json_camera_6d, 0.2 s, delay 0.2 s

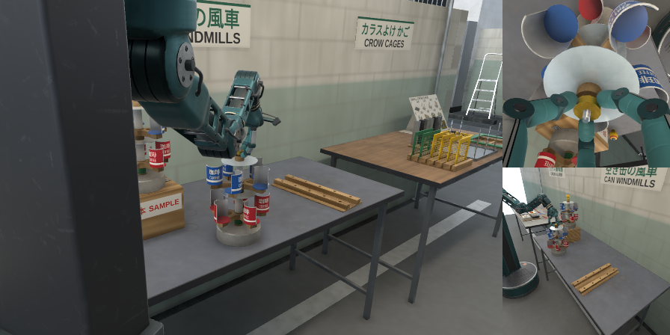R -36 -56 1201, -24 88 41, -44 28 -86, 25, tips 0 -20 152, 19 11 152, -18 11 152. Base. Camera 643, 2 -95 -32
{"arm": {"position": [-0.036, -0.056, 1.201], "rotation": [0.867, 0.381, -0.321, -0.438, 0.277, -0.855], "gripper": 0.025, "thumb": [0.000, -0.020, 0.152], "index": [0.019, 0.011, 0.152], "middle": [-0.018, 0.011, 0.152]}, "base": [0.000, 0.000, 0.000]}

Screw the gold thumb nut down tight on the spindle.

{"arm": {"position": [-0.036, -0.057, 1.200], "rotation": [0.837, 0.397, -0.375, -0.496, 0.265, -0.827], "gripper": 0.009, "thumb": [0.000, -0.010, 0.148], "index": [0.005, 0.003, 0.146], "middle": [-0.005, 0.003, 0.145]}, "base": [0.000, 0.000, 0.000]}
